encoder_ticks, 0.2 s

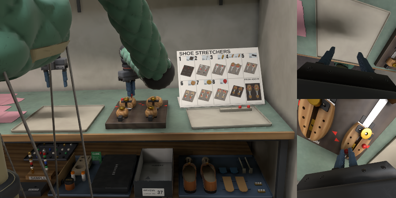R joints 39 4 -45 67 29 -94 157, 843 55 85, 0 0 -100, -88 47 0, 13. L joints 46 60 -72 114 62 -79 71, 626 326 173, 0 0 -100, 30 -95 0, 70. Torso joints 945. Base. Camera -509 -623 507, 88 38 -29, 38 -92 -5
2496,2090,1532,2813,2377,977,3836,13,2576,2729,1224,3342,2752,1144,2851,70,945,0,0,2048

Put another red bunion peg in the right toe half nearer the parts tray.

2494,2089,1532,2809,2376,983,3835,0,2576,2729,1224,3342,2752,1144,2851,70,945,0,0,2048
